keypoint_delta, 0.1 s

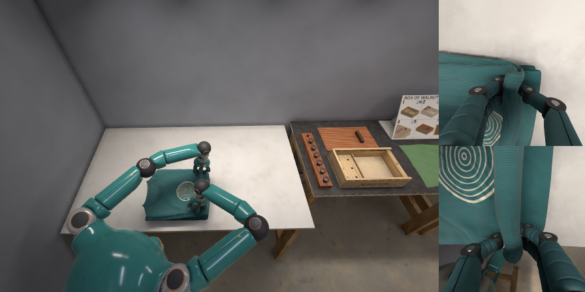R -123 1111 516, -17 98 1, 98 17 1, 2, tips 0 -11 145, 12 8 148, -12 8 148. L -119 1113 742, -16 99 0, 99 16 1, 3, tips 0 15 145, 12 -6 148, -12 -5 147. Base. Camera 1201, 0 76 65, 100 1 0

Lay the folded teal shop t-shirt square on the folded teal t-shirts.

R503501500504501500495499500t500531480i500472484m500472483 L503502500495499500504501500t500467480i500529482m500525485 B500500500
